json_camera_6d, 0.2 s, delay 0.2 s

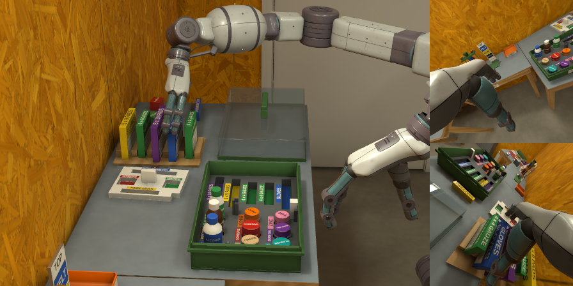R -114 -69 1979, -15 88 45, -8 44 -89, 119, tips 21 -34 140, 30 152 138, 6 151 141. L 271 123 1194, 2 90 44, 100 -4 3, 119, tips 21 14 152, 30 -130 154, 6 -130 154. Base. Camera 913, -2 -90 -44
{"right": {"position": [-0.114, -0.069, 1.979], "rotation": [0.986, 0.169, -0.002, -0.078, 0.441, -0.894], "gripper": 0.119, "thumb": [0.021, -0.034, 0.140], "index": [0.030, 0.152, 0.138], "middle": [0.006, 0.151, 0.141]}, "left": {"position": [0.271, 0.123, 1.194], "rotation": [-0.046, -0.438, 0.898, 0.999, -0.041, 0.032], "gripper": 0.119, "thumb": [0.021, 0.014, 0.152], "index": [0.030, -0.130, 0.154], "middle": [0.006, -0.130, 0.154]}, "base": [0.000, 0.000, 0.000]}

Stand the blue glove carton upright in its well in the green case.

{"right": {"position": [-0.113, -0.053, 1.987], "rotation": [0.986, 0.169, -0.002, -0.078, 0.441, -0.894], "gripper": 0.119, "thumb": [0.021, -0.032, 0.141], "index": [0.030, 0.145, 0.144], "middle": [0.006, 0.144, 0.146]}, "left": {"position": [0.271, 0.123, 1.194], "rotation": [-0.046, -0.438, 0.898, 0.999, -0.041, 0.031], "gripper": 0.119, "thumb": [0.021, 0.014, 0.152], "index": [0.030, -0.130, 0.154], "middle": [0.006, -0.130, 0.154]}, "base": [0.000, 0.000, 0.000]}
